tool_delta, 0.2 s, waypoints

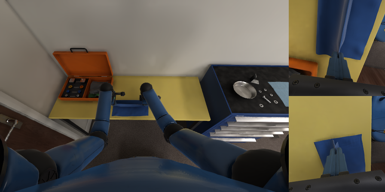R 12 823 453, 0 100 6, -2 6 -100, 3. L -235 823 454, 0 100 6, -2 6 -100, 2. Base. Head 0 57. Camera 887, 0 84 54, 100 0 0

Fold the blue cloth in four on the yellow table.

R500523517494500500503 L500524518494500500498 B500500500
